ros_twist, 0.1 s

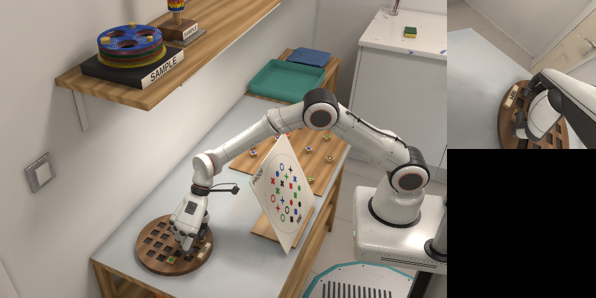R 704 198 786, 1 -3 -100, 27 96 -2, 24, tips 23 35 149, 23 100 157, 9 62 105, -14 58 94, -30 55 85. Base. Camera 367 1174 1971, 18 -78 -60, -98 -22 -2

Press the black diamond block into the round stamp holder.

twist: {linear: {x: -0.004, y: 0.002, z: -0.003}, angular: {x: 0.00, y: 0.00, z: 0.00}}
gripper: {position: 0.029}
thumb: {thumb_x: 0.000, thumb_y: 0.000, thumb_z: 0.000}
index: {index_x: 0.000, index_y: 0.000, index_z: 0.000}
middle: {middle_x: 0.000, middle_y: 0.000, middle_z: 0.000}
ring: {ring_x: 0.000, ring_y: 0.000, ring_z: 0.000}
little: {little_x: 0.000, little_y: 0.000, little_z: 0.000}
cmd_vel: {linear: {x: 0.000, y: 0.000}, angular: {z: 0.00}}
